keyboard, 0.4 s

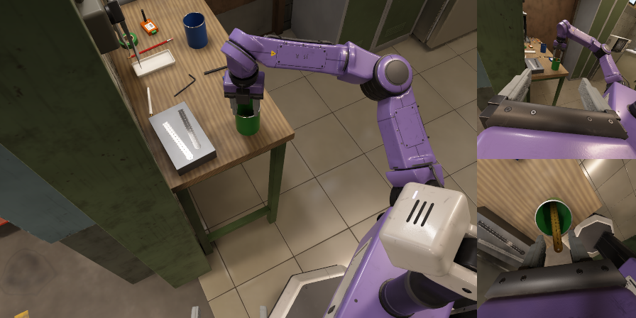R -18 778 576, 0 100 -1, 99 0 -10, 45. L -42 612 56, 0 14 99, 100 -2 0, 94. Base. Camera 904, -4 88 48, 100 5 0

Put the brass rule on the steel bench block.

-
